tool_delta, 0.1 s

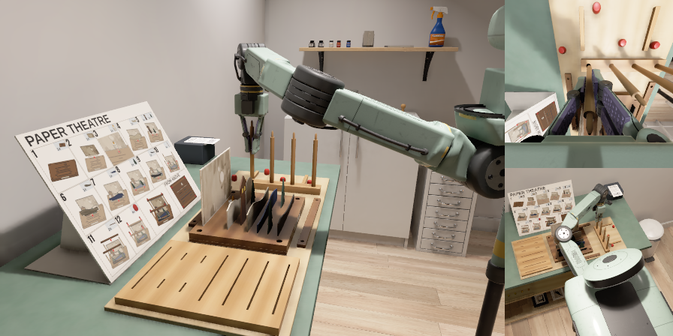R -3 276 1048, 0 100 0, 96 0 -27, 9. Base. Camera 1229, 0 31 95, 100 0 0

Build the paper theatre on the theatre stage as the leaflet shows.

R476505474500500500498 B500500500
